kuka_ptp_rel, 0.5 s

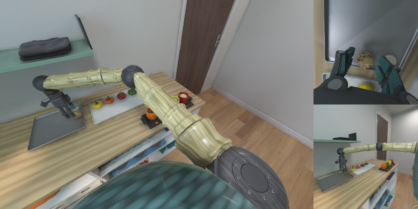R joints 93 -2 83 64 -84 -85 -24, 822 251 888, 0 0 -100, 100 -1 0, 68. Torso joints 587. Base. Head -29 45. Camera 121 -40 1438, 61 -34 -71, -49 -87 0

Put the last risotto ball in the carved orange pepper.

PTP_REL {A1 -0.87, A2 -0.42, A3 -1.25, A4 -0.80, A5 -0.15, A6 1.42, A7 -0.41}
